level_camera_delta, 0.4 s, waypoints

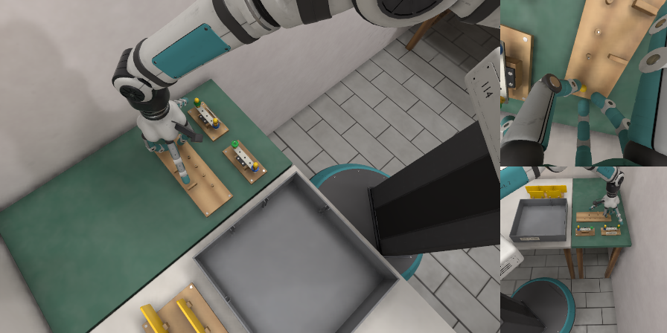R -176 640 319, 0 100 0, -100 0 -9, 22, tips 0 -19 146, 112 -37 130, 12 15 146, -11 15 147, -113 -37 129. Camera 1458, 4 93 37, 100 -4 0

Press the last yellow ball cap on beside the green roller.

R499503500500500500501t500500500i500500500m500500500r499500499l500500500
